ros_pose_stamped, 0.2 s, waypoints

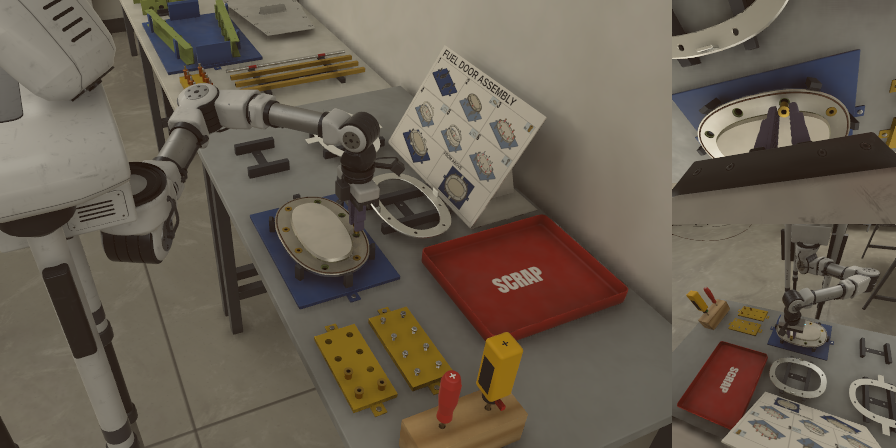R 690 30 928, 1 0 -100, -1 -100 0, 16. Base. Camera 191 -951 1788, 33 71 -62, 91 -41 1
pose: {position: {x: 0.6895, y: 0.0304, z: 0.9277}, orientation: {x: -1.000, y: 0.003, z: -0.003, w: 0.001}}
gripper: {position: 0.0158}
base: {forward: 0.0000, left: 0.0000, turn_left: 0.000}

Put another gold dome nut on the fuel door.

pose: {position: {x: 0.6895, y: 0.0304, z: 0.9217}, orientation: {x: -1.000, y: 0.005, z: 0.001, w: -0.001}}
gripper: {position: 0.0000}
